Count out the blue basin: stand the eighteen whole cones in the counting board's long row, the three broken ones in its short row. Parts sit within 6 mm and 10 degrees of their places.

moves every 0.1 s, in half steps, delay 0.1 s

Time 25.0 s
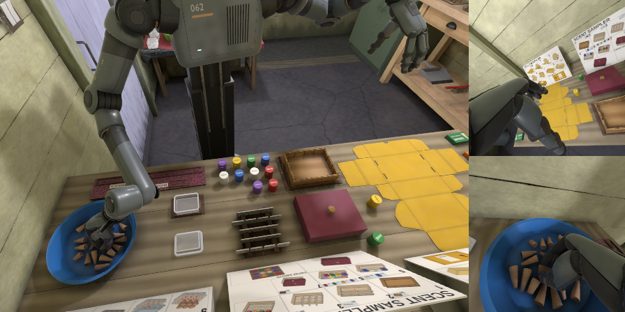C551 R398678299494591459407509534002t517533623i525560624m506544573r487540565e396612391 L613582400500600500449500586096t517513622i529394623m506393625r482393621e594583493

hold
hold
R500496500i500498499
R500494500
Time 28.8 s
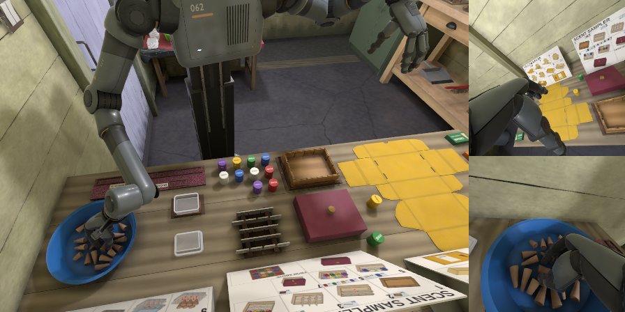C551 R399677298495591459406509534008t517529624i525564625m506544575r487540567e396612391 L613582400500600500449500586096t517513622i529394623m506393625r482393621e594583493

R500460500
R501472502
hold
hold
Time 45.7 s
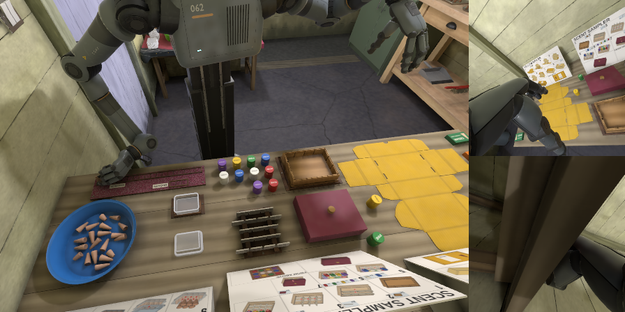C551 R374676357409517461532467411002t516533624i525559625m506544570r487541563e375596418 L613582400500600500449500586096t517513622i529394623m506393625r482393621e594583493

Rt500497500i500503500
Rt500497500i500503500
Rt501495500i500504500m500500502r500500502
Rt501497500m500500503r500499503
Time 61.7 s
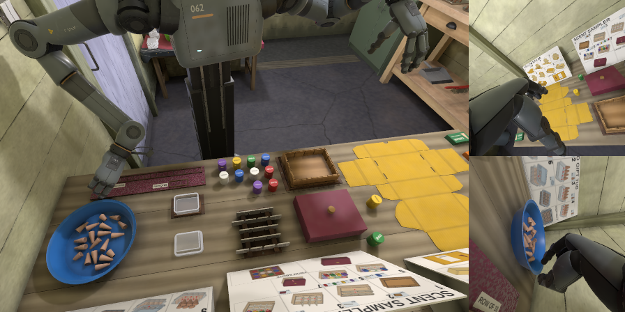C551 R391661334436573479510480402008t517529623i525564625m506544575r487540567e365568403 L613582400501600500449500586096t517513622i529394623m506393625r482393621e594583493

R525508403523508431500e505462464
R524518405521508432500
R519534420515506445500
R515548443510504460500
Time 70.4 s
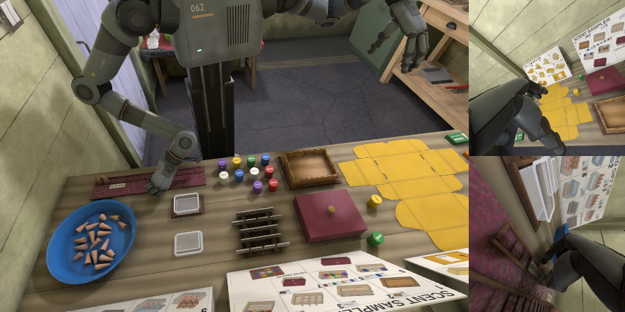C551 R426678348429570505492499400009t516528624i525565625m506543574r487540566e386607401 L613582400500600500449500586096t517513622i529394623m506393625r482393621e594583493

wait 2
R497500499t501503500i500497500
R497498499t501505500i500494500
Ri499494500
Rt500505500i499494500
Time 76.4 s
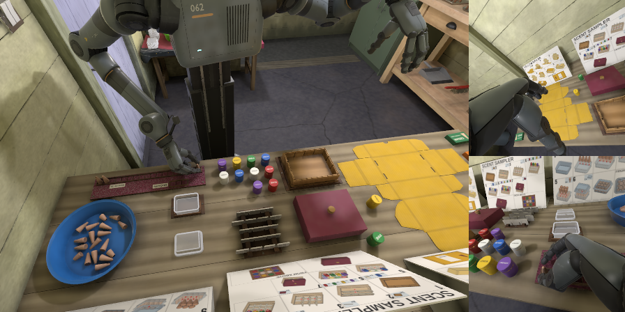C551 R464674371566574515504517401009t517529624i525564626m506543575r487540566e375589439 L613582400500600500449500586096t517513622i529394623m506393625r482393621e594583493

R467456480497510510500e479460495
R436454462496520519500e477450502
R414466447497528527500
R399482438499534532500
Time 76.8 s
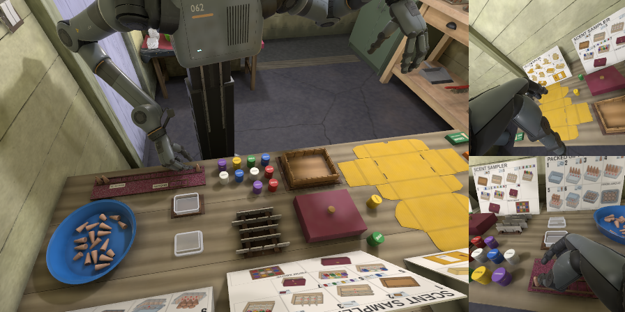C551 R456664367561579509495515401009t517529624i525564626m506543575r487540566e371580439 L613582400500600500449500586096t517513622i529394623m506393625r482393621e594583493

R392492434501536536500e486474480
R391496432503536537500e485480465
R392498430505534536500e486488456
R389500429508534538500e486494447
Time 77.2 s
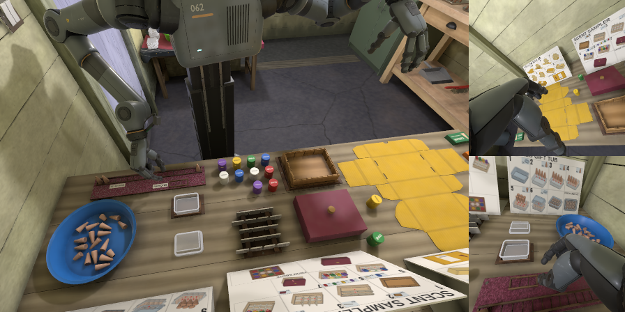C551 R433661352540592497467511406009t517529624i525564626m506543575r487540566e367574435 L613582400500600500449500586096t517513622i529394623m506393625r482393621e594583493

R389500429510536537500e490500435
R391502428512536536500e493506432
R393510427513534536500e499514425
R398520429517532532500e508526424
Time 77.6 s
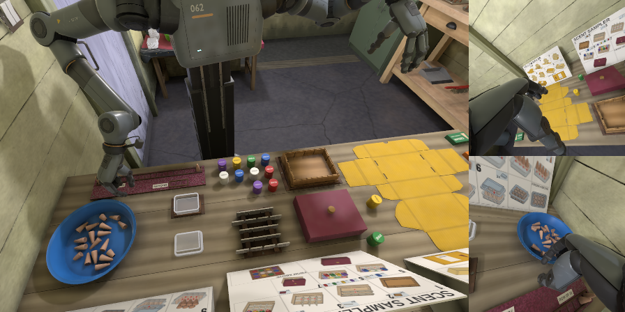C551 R408661336514599496442505419009t517529624i525564626m506543575r487540566e365573422 L613582400500600500449500586096t517513622i529394623m506393625r482393621e594583493

R413534439514528527500e515538432
R435544454512520521500
R464542473507512512500
R488532490
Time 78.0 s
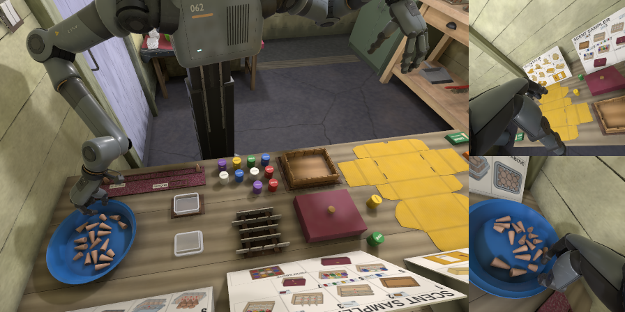C551 R388668324494600506426500433009t517529624i525564626m506543575r487540566e367580408 L613582400500600500449500586096t517513622i529394623m506393625r482393621e594583493

R498520501
hold
hold
hold
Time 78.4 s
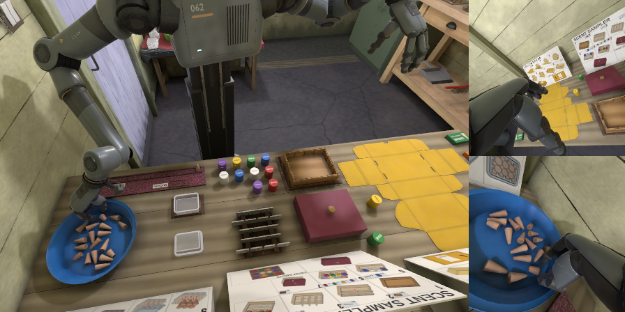C551 R386672323492599507424499435009t517529624i525564626m506543575r487540566e369584406 L613582400500600500449500586096t517513622i529394623m506393625r482393621e594583493

hold
R500506500
R500520500
R502526499
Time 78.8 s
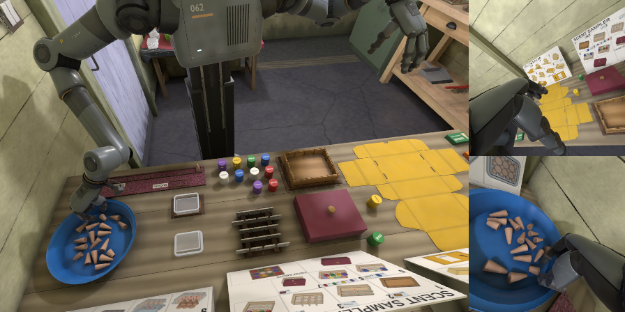C551 R386673323492599507424499435009t517529624i525564626m506543575r487540566e369584406 L613582400500600500449500586096t517513622i529394623m506393625r482393621e594583493

R502522499
R499512498
hold
R501504502i500501500
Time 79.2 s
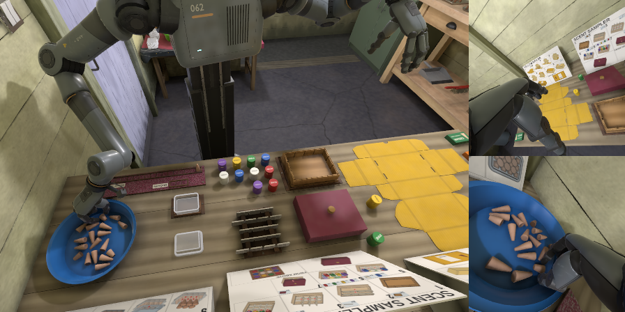C551 R386677322492599507424498435008t517529624i525564625m506543575r487540566e371587406 L613582400500600500449500586096t517513622i529394623m506393625r482393621e594583493

hold
hold
Rt500506500i499494500
R501502502
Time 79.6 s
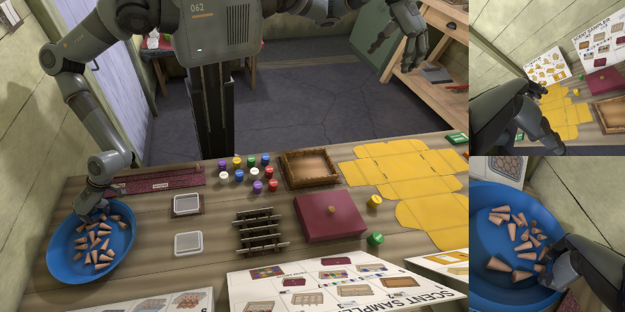C551 R386677322492599506424498435008t517529624i525564625m506543575r487540566e371587406 L613582400500600500449500586096t517513622i529394623m506393625r482393621e594583493

Rt500506500i499493500
Rt500502499i499495498
Rt501504499i500494498m500500498r500500499
R499502503m500500497r500500497
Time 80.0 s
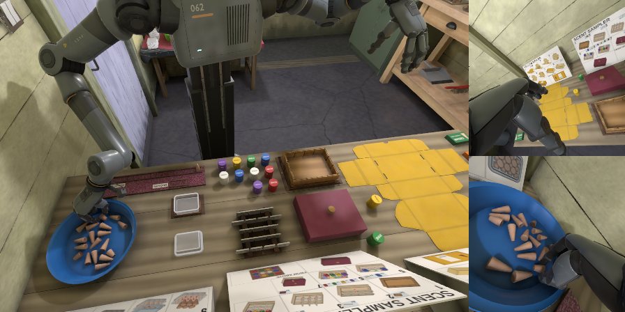C551 R386677322492599506424498435004t516532624i525561626m506543575r487540566e371587406 L613582400500600500449500586096t517513622i529394623m506393625r482393621e594583493

Ri500496499
Rm500500497
Rr500501498
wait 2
R500496500
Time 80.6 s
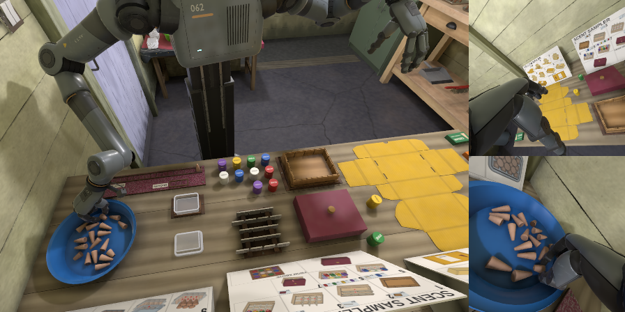C551 R386677322492599507424499435003t516532624i525560626m506544570r487541562e371587406 L613582400500600500449500586096t517513622i529394623m506393625r482393621e594583493

R500490500
R499476498
R501464502
R512446508503494501500
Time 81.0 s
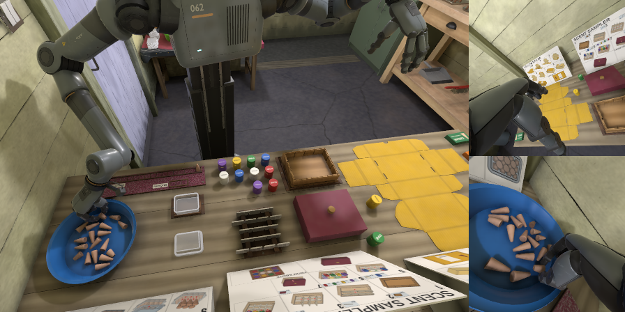C551 R386675322492599507424499435003t516532624i525561626m506543570r487541562e370586407 L613582400500600500449500586096t517513622i529394623m506393625r482393621e594583493

R525436521503486501500
R552450540500470500500e479446519
R578472560500456500500e483452522
R593488570500450500500e488464519
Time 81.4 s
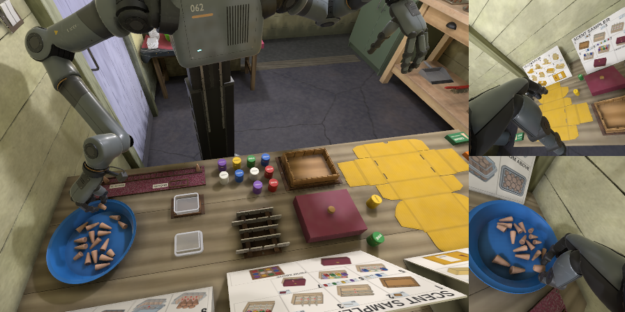C551 R393663327491599507433499426003t516532624i525561626m506543570r487541562e366576409 L613582400500600500449500586096t517513622i529394623m506393625r482393621e594583493

R595500571500448500500e493478515
R592518568499450498500e501500513
R585534560499454498500t500503499i500497499e505522513
R561550541501468497500t500501500i500499500m500500505r500499505e511540511
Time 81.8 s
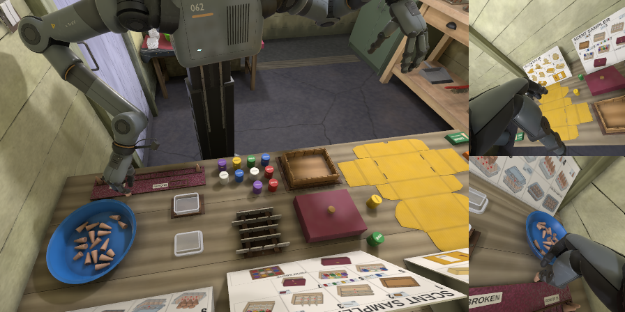C551 R413663342489599503466498406000t517536623i524557625m506543570r487541562e365572413 L613582400500600500449500586096t517513622i529394623m506393625r482393621e594583493

R532550522501484497500t500503500i500497500e511538507
R509530507500494500500
R501508502500498500500t500504500i500497500
R499500498t500504500i500496500
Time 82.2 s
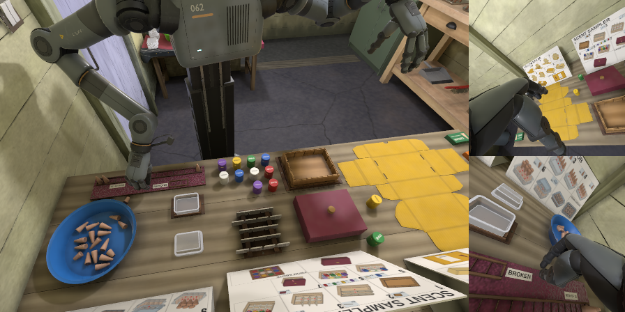C551 R422672348488599501481499402000t517538623i524554624m506543575r487540567e367579415 L613582400500600500449500586096t517513622i529394623m506393625r482393621e594583493

Rt499500500i500499500
R500500500t500502499i500497499m500500498r500500498
Rt500501499i500500499m500500499r500500499
Rt500495500i500505500
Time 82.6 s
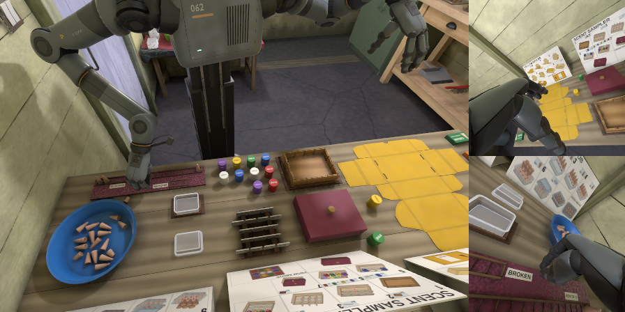C551 R422672348489599501481499402000t517540623i524552625m506544574r487540566e366579415 L613582400500600500449500586096t517513622i529394623m506393625r482393621e594583493

Rt500490500i501511500m500500501r500500501
Rt500489501i501511501
Rt500493500
hold
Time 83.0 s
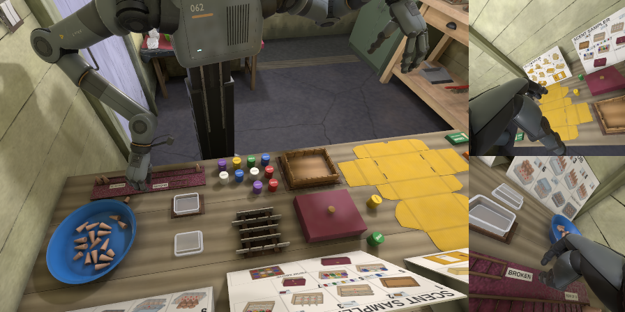C551 R422672348489599501481499402006t517531624i525563625m506543575r487540566e366579415 L613582400500600500449500586096t517513622i529394623m506393625r482393621e594583493

hold
hold
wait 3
R500498500499512498500
R498496501501526497500
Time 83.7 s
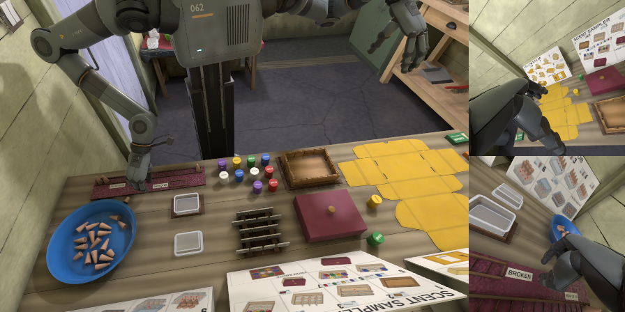C551 R422672348489599501480499402008t517529623i525564625m506543575r487540567e366579415 L613582400500600500449500586096t517513622i529394623m506393625r482393621e594583493

R500496500500544496500
R500498500500558494500e527560522
R493498498497568493500
R487500494497574493500
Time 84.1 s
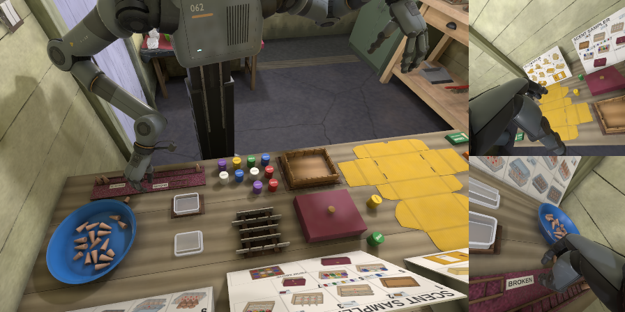C551 R421671348494600504446500416008t517529623i525564625m506543575r487540567e370588418 L613582400500600500449500586096t517513622i529394623m506393625r482393621e594583493

R481500490495576493500e546566515
R475500484496576495500e547560506
R467500480494574496500e550558502
R464502479492574497500e553556499
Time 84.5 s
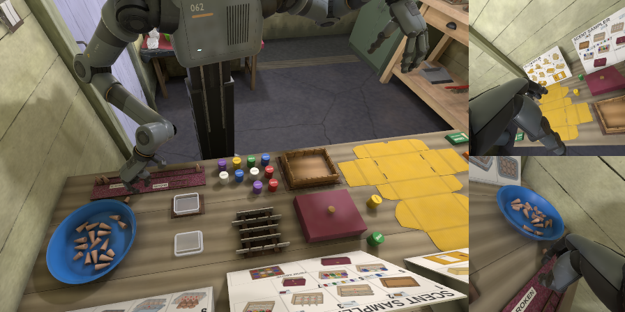C551 R417671346502600501409502459008t517529623i525564625m506544575r487540567e380602422 L613582400500600500449500586096t517513622i529394623m506393625r482393621e594583493

R463502476492576497500e556552489
R462502474493574498500e555548481
R462504474494566500500e551540476
R465506477494558502500e544532475
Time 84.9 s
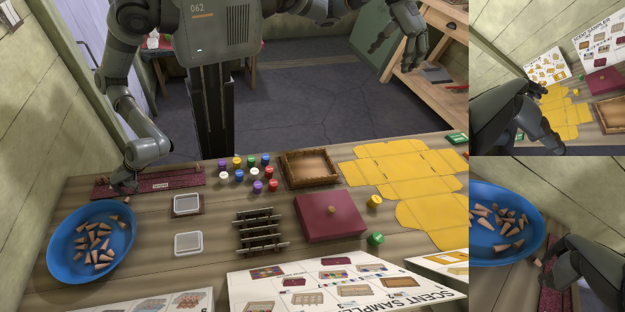C551 R408672340503600493401504514008t517529623i525564625m506544575r487540567e392613421 L613582400500600500449500586096t517513622i529394623m506393625r482393621e594583493

R476508481496542501500
R485510489496524501500
R492506495498510501500
hold
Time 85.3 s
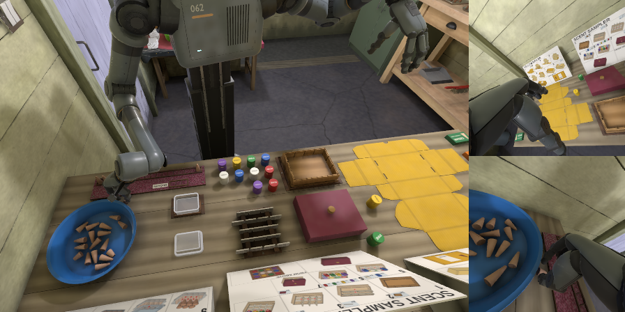C551 R404674337500599490409504540008t517529623i525564625m506544575r487540567e399618416 L613582400500600500449500586096t517513622i529394623m506393625r482393621e594583493

R500500500
hold
hold
R500508500498502501500
R499520498498504501500
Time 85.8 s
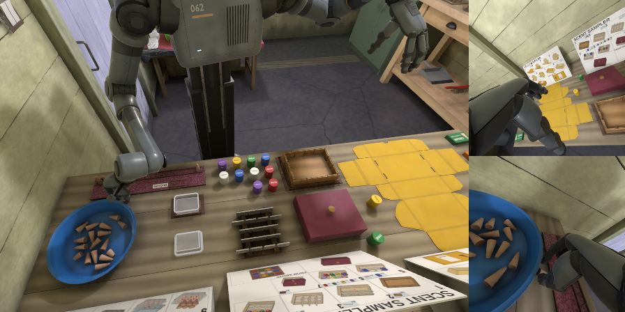C551 R403674337500599490409504541008t517529623i525564625m506544575r487540567e399618416 L613582400500600500449500586096t517513622i529394623m506393625r482393621e594583493

R499526496
R499522498
R500514500
hold
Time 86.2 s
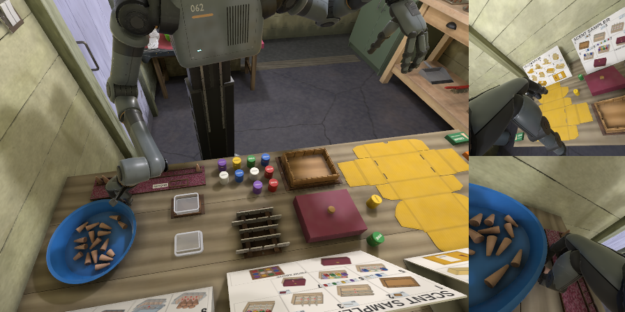C551 R403679336499599489409504542008t517529623i525564625m506544575r487540567e401619416 L613582400500600500449500586096t517513622i529394623m506393625r482393621e594583493

hold
Rt500502501i500496500
Rt500504501i499494500
Rt500505500i499494500
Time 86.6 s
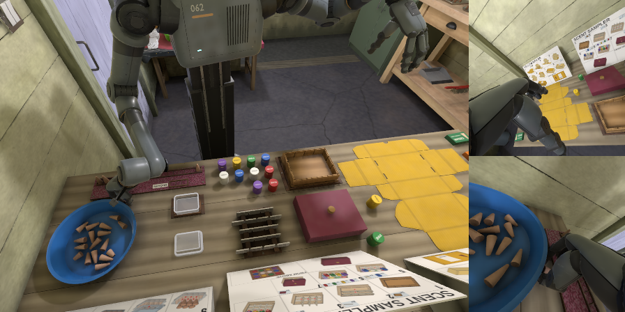C551 R403679336499599489409504542007t517530624i525563625m506544575r487540567e401619416 L613582400500600500449500586096t517513622i529394623m506393625r482393621e594583493

Ri499495500
Rt501505498i500495498m500500499r500500499
Rm500500497r500500498
Rr500500497
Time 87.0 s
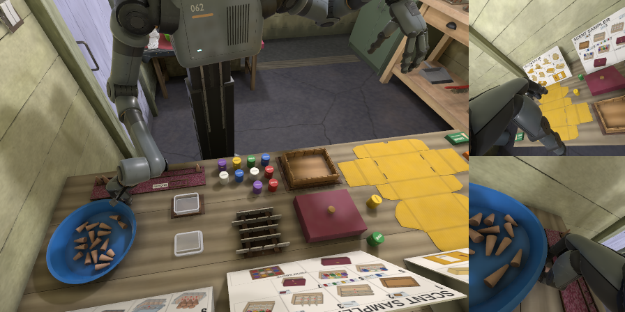C551 R403679336499599489409504542004t516531624i525560626m506544574r487540566e401619416 L613582400500600500449500586096t517513622i529394623m506393625r482393621e594583493

Rt501504499m500500497r500500497
hold
hold
R500496500
R501490502
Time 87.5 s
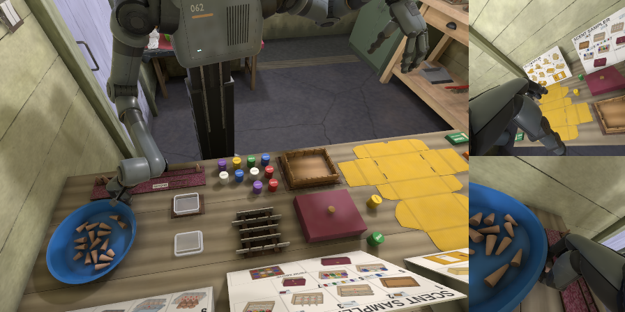C551 R403679336499599489409504542004t516531623i525560625m506544571r487540563e401619416 L613582400500600500449500586096t517513622i529394623m506393625r482393621e594583493

R505480509499494498500
R512472521498484494500
R529468542493466488500
R544468565493450481500
